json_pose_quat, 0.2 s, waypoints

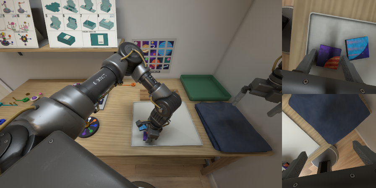R 589 -232 271, 0 0 -100, 0 -100 0, 110. L 387 140 25, -10 22 -97, 91 42 0, 60. Base. Head 29 43. Camera 123 40 609, 64 35 -68, 48 -88 0
{"right": {"position": [0.589, -0.232, 0.271], "rotation": [0.000, 1.000, 0.000, 0.000], "gripper": 0.110}, "left": {"position": [0.387, 0.140, 0.025], "rotation": [0.105, -0.535, -0.836, -0.067], "gripper": 0.060}, "base": [0.000, 0.000, 0.000], "head": [0.498, 0.751]}

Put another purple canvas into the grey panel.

{"left": {"position": [0.387, 0.140, 0.020]}}
